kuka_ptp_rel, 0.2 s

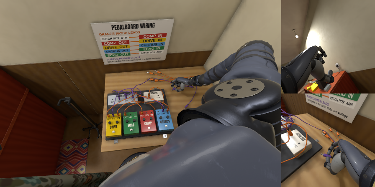R joints 47 72 -122 65 52 35 69, 362 -524 52, 6 43 -90, 99 -13 0, 0, tips 18 36 106, 20 56 108, 7 45 63, -10 42 56, -22 42 51. L joints -1 65 -13 139 153 49 -98, 520 285 486, 87 0 -50, -50 0 -87, 33, tips 15 -13 110, 15 -80 110, 7 -43 74, -10 -40 66, -21 -39 60. Torso joints 912. Base. Head -36 58. Camera 105 -40 789, 43 -31 -85, -59 -81 0

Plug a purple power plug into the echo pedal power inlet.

R: PTP_REL {A1 0.17, A2 0.26, A3 0.02, A4 0.28, A5 -0.25, A6 -0.12, A7 0.11}
R: SET_thumb({thumb_x -0.1, thumb_y 0.9, thumb_z -0.9})
R: SET_ring({ring_x -0.5, ring_y 1.0, ring_z -0.4})
L: GRIP(34.0)
